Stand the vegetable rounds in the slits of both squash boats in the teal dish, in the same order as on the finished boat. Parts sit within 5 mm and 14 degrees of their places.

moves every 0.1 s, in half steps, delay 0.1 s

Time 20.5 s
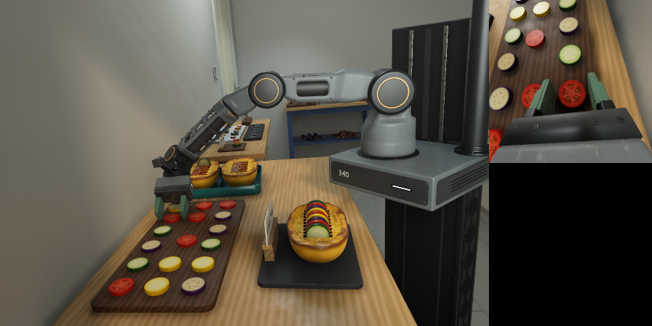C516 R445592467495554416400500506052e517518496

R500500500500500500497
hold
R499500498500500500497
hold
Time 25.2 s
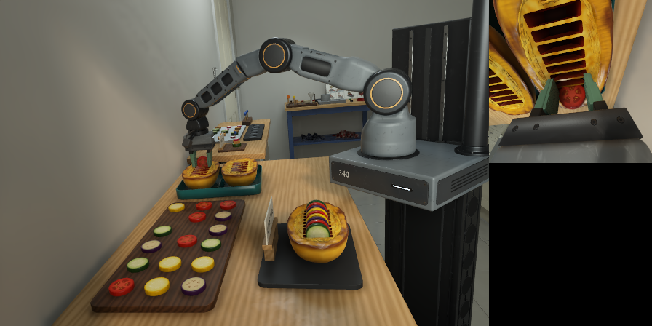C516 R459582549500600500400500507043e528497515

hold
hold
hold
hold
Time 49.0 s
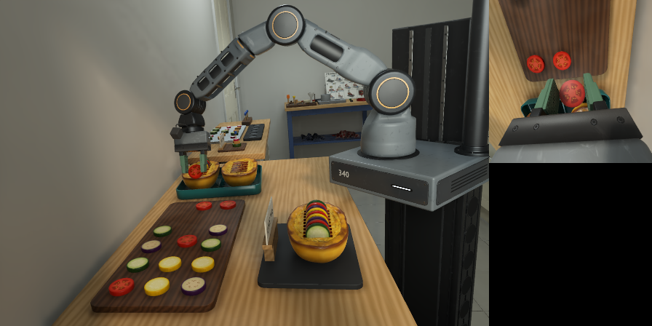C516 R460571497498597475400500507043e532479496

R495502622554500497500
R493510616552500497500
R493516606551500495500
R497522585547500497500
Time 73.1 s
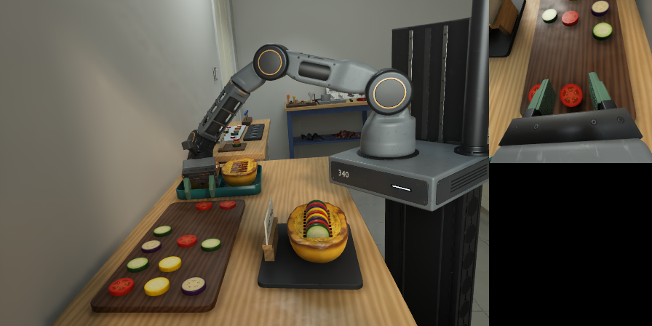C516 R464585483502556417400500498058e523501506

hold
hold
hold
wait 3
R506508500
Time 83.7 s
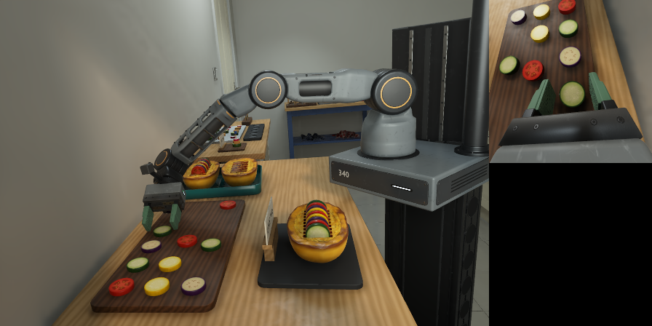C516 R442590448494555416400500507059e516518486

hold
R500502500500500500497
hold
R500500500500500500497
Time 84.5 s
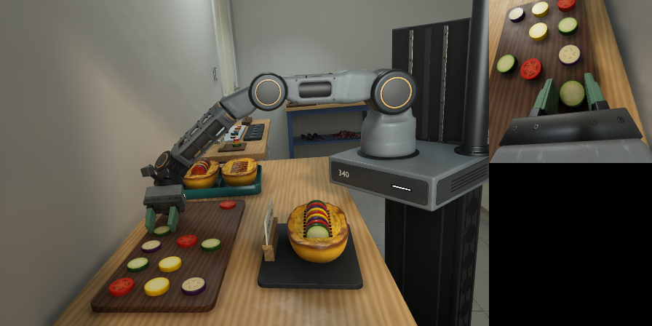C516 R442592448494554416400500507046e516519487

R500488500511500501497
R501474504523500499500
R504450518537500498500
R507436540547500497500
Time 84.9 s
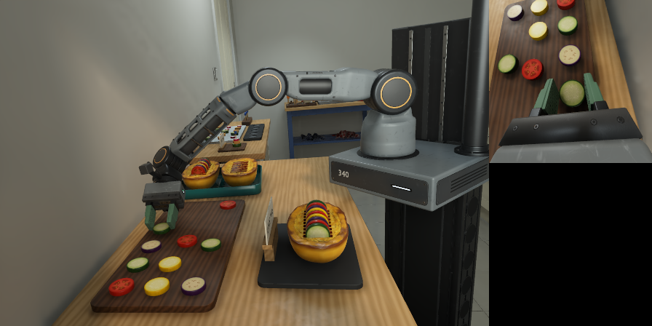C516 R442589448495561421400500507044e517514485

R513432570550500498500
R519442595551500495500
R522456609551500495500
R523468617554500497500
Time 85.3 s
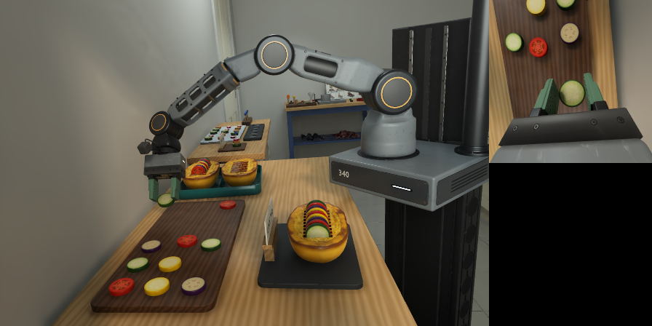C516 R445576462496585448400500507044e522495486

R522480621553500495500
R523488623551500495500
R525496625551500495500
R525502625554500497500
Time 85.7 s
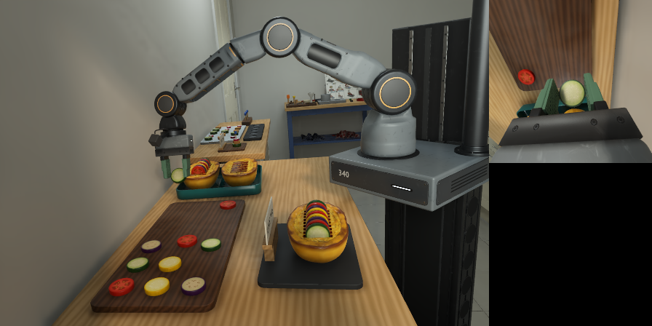C516 R450571488499599484400500507044e527486489

R521508618554500497500
R521516605551500495500
R516520585547502495500
R512524568539502497500
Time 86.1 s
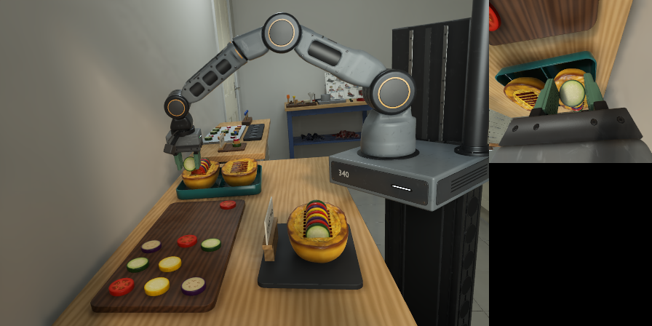C516 R455572513501597523400500507044e528484492

R508522542525500498500
R505518521512500498500
R503510508
R501504502
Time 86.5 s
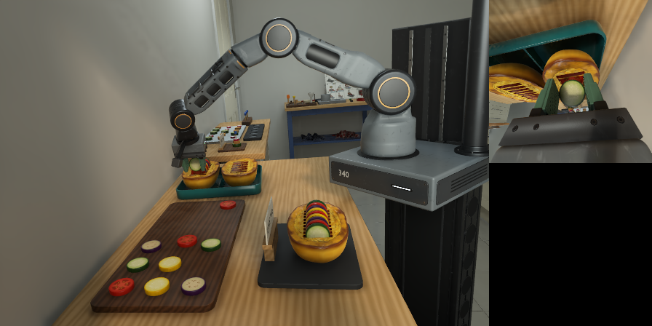C516 R457577524503591542400500508044e527487493

hold
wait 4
R501506504
R500512506
R500516506
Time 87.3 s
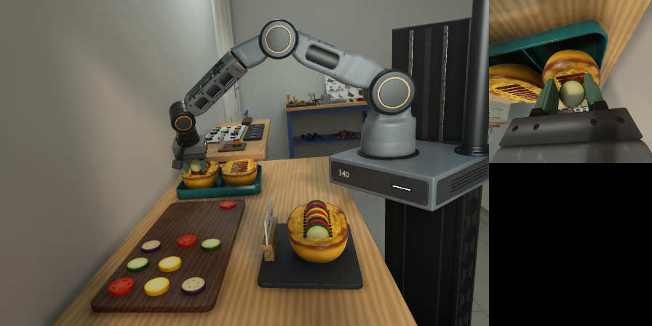C516 R457578524503591542400500508044e526487493

R501516502498500501500
R499512498484500501500
R499508496469500502500
R499506498463500504500
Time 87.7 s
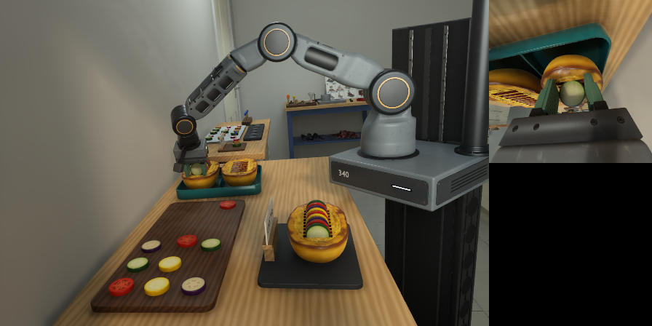C516 R457581525503593537400500508044e526489494

R501504497463500504500
R499504496463500502500
R499508498465498501508
R499506498478498503500
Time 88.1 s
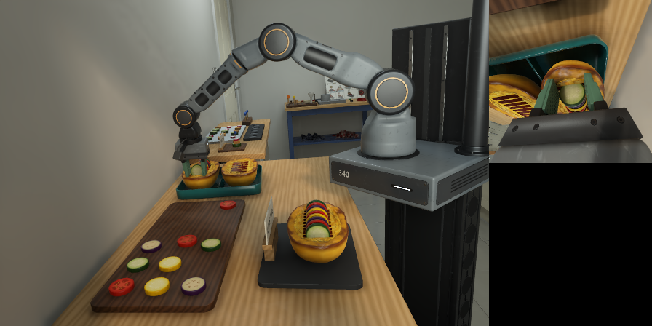C516 R457582524501599510400500508044e527489501

hold
hold
hold
hold
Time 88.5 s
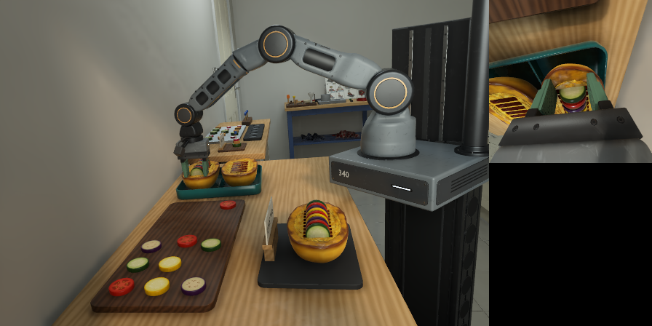C516 R457583524500600500400500507052e527490503

hold
R500486500499500498506
R500472494497502499500
R494464464490502501500
R488464428482502502500
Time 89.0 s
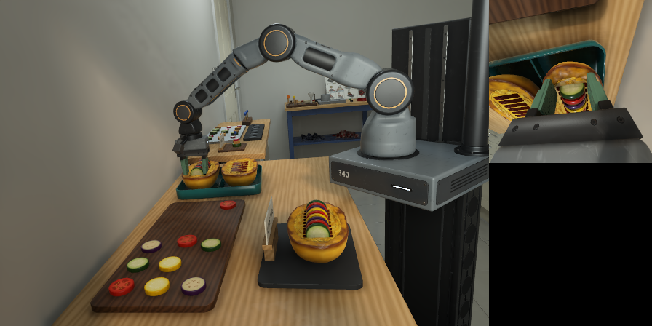C516 R457580523500600499400500508052e528488503

R479472395475504502500
R477482377471504501500
R477490369469504502500
R475494365470506504500
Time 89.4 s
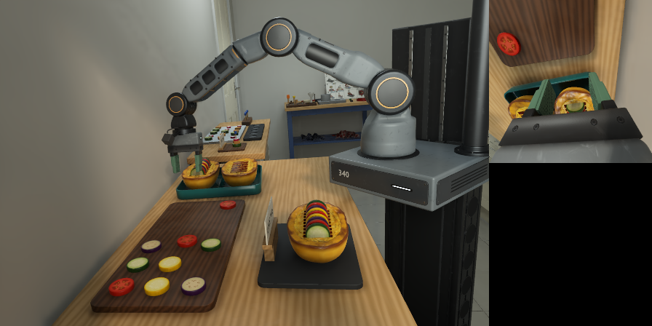C516 R453573502498598482401500510058e528486496

R475496365470506504500
R474498367470504504500
R475502369468504505500
R477504369468506505500
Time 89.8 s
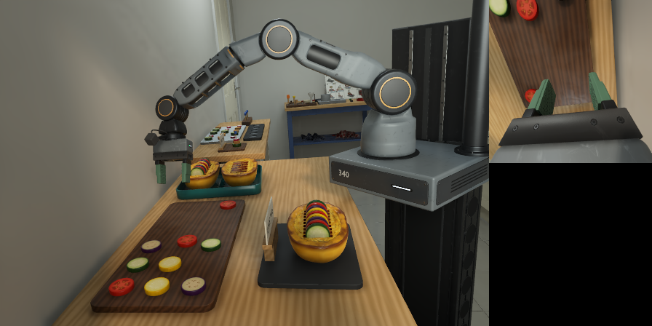C516 R448572473495592461401500514058e526488488

R477508369468506506500
R475510369468504506500
R475514371470504506500
R476520373468506506500
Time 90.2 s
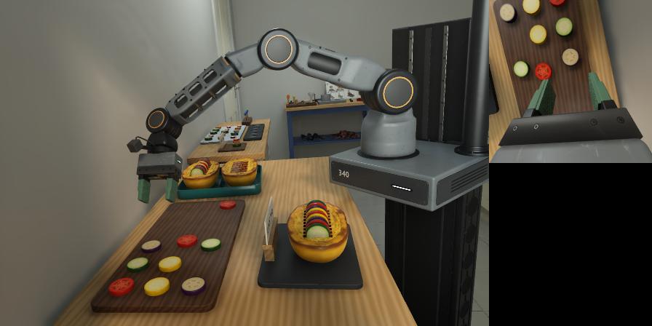C516 R442574444490580441402500517058e523495478

R479528381468506506500
R480532397471506508500
R485536423473506507500
R490538444477504506500
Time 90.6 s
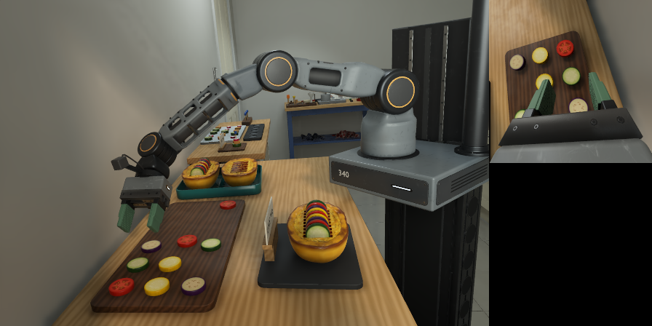C516 R438579418484564425402500521058e520508469

R494534470485502505500
R498526488
hold
R500504500
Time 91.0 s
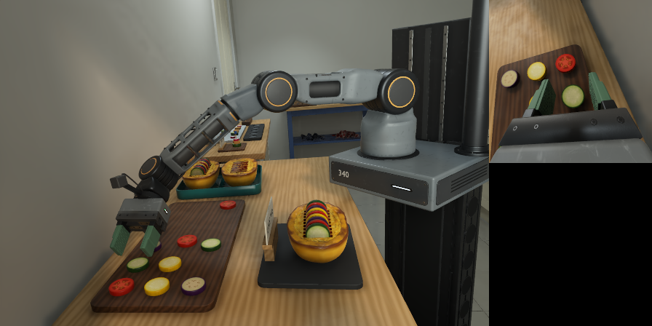C516 R436586410481555418403500523058e518518466

hold
hold
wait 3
R501514502
R501526504500500500497
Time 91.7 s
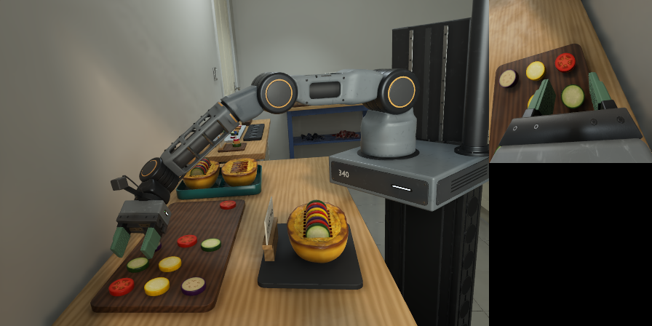C516 R436586410481555419403500523058e518518466

R501528502
R500518500
R502510499
R502504499499500498497
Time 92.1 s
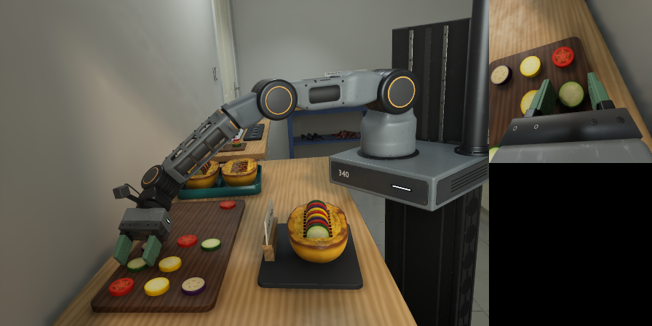C516 R436591410481555418403500523055e518522467

R500502500
R500502500500500500497
hold
R500502500500500500497
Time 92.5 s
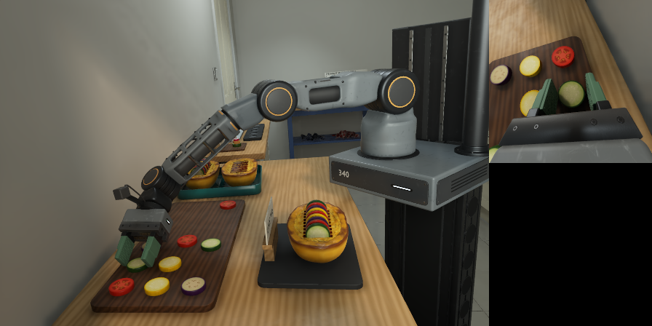C516 R437592410481554418403500523049e518523467

R500502500
R500502500499500498497
hold
hold
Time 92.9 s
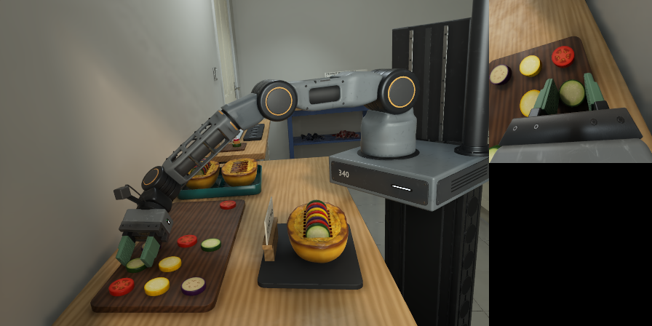C516 R436592410481554418403500523045e518523467

R503490501508500497500
R504474507514500497497
R510450524521498495500
R518438547527496493500
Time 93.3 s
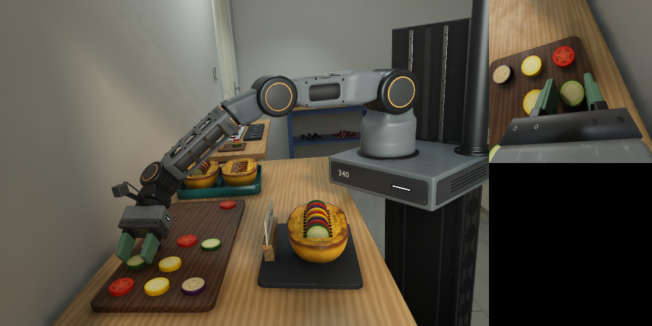C516 R437589411481558421403500523044e518518466

R527436575530496494500
R539444597530496494500
R545456607529496492500
R545466614531496492500
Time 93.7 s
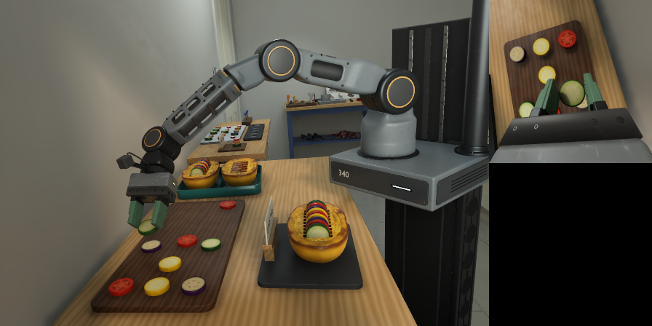C516 R443576426486574435402499521043e522497471

R545472616532496494500
R547476615532494494500
R548482617532494494500
R546486617532496494500
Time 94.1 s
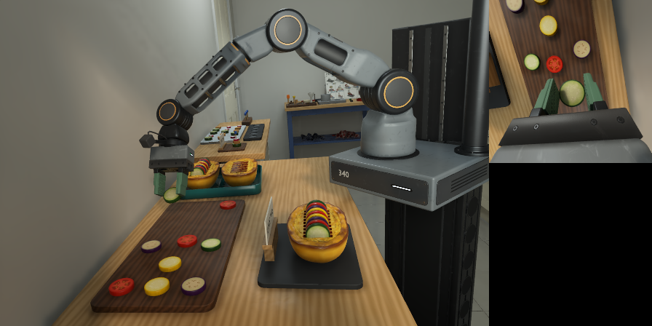C516 R453570451491588453402500517043e529482479

R547488619532496494500
R547492621532496494500
R547494621532496495500
R547496621532496495500
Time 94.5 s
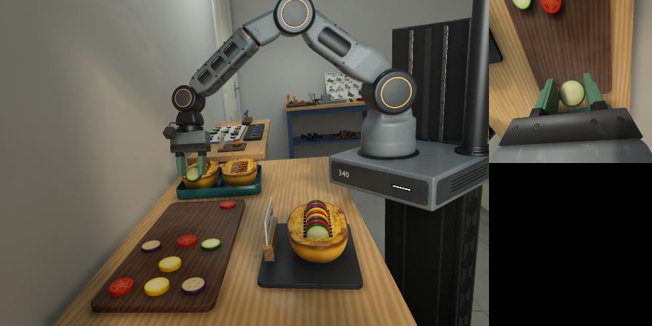C516 R463567477496597474401500514043e536473486

R547498621532496495500
R547500619530496496500
R548502623530496496500
R548502623532498495500
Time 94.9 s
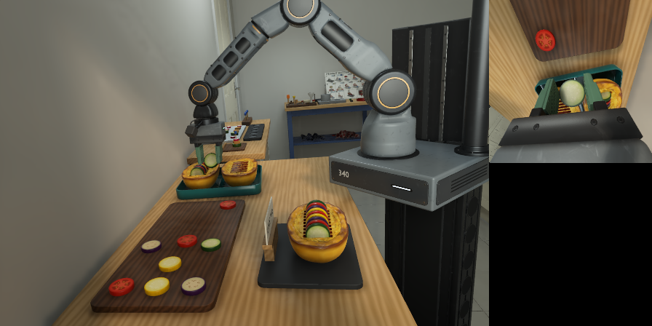C516 R474567503499600497401499511043e542468493

R547506621532498495500
R547508621532496495500
R545510614533496497500
R541514602531496498500
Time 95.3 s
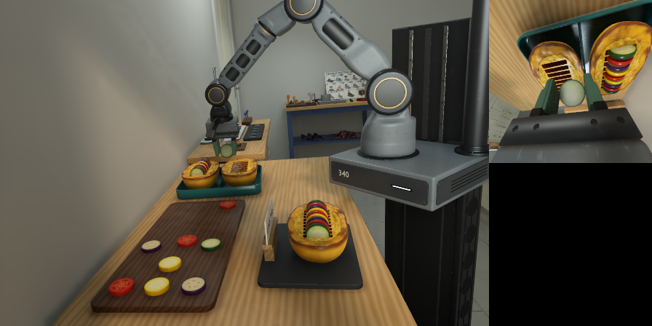C516 R484568529502598520400500509043e546466499

R533516584527496497500
R524518564525498498500
R516516541516498499500
R510514522
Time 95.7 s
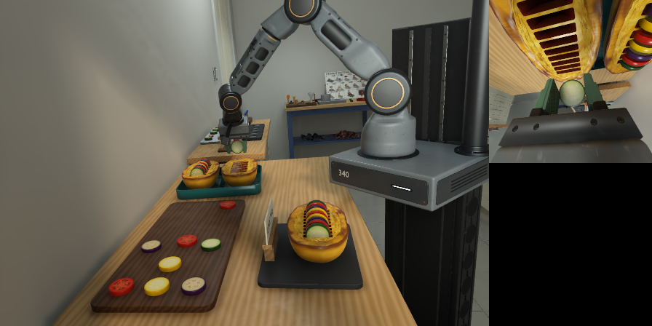C516 R492571548502592539400500506043e546467504

R503508509
hold
R500500500
hold
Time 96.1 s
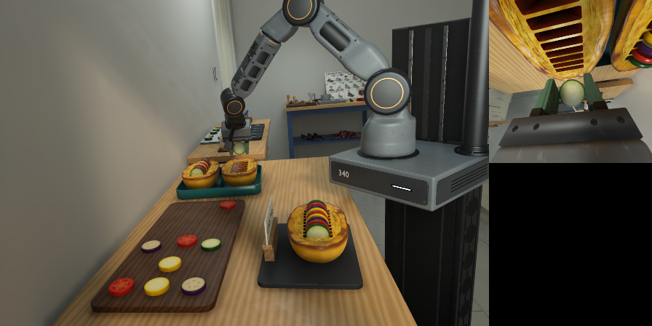C516 R493573551502591542400500506043e546468505

hold
hold
hold
R499514503
R500526506
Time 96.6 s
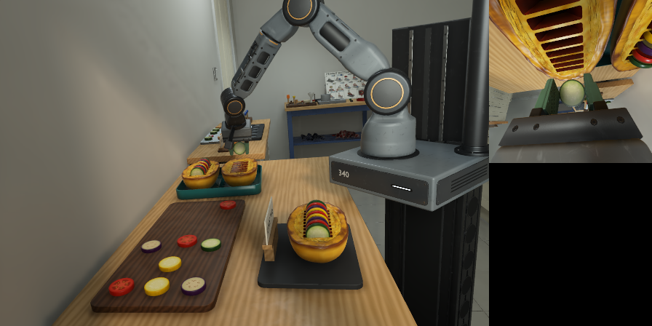C516 R493573551502591542400500506043e546468505

R501526504
R502522499
R500518500
R500516500498500501500
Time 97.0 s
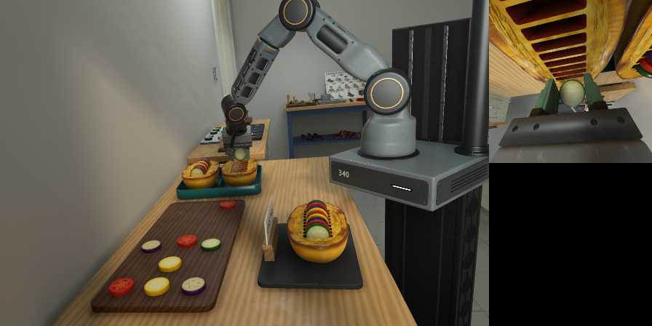C516 R493579551502591542400500506043e543471507

R502512499484500501500
R501512497468500500500
R502512499463500502500
R499506498463500502500
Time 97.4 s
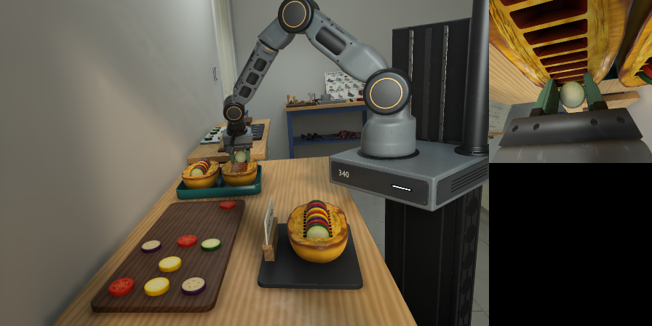C516 R493581551502596527400500506043e543472510

R501506496463500502500
R499510496463500502508
R499510498477500501500
R499510498492500501500
